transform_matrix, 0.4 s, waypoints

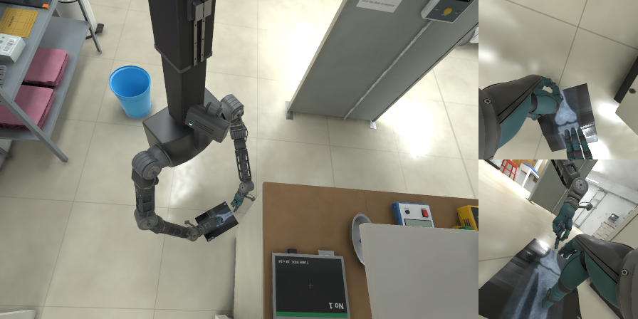R 337 -66 39, 8 38 -92, 19 90 38, 96, tips 15 -9 124, 21 103 125, 4 103 125, -13 103 121. L 360 70 71, 12 -90 -42, 7 -41 91, 0, tips 33 -78 94, 28 -110 121, 6 -40 64, -10 -37 59. Base. Camera 552 -416 1910, -21 38 -90, 68 72 15
right matrix: -0.978 0.194 0.078 0.337 0.209 0.902 0.377 -0.066 0.003 0.385 -0.923 0.039; gripper: 0.096; thumb: 0.015 -0.009 0.124; index: 0.021 0.103 0.125; middle: 0.004 0.103 0.125; ring: -0.013 0.103 0.121
left matrix: 0.990 0.072 0.125 0.360 0.143 -0.413 -0.900 0.070 -0.013 0.908 -0.419 0.071; gripper: 0.000; thumb: 0.033 -0.078 0.094; index: 0.028 -0.110 0.121; middle: 0.006 -0.040 0.064; ring: -0.010 -0.037 0.059
base: 0.000 0.000 0.000

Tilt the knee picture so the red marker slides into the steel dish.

right matrix: -0.978 0.195 0.077 0.336 0.210 0.903 0.376 -0.066 0.004 0.383 -0.924 0.033; thumb: 0.015 -0.008 0.125; index: 0.021 0.102 0.125
left matrix: 0.989 0.073 0.125 0.360 0.144 -0.415 -0.898 0.070 -0.013 0.907 -0.421 0.071; thumb: 0.032 -0.079 0.095; index: 0.029 -0.110 0.121; middle: 0.005 -0.039 0.064
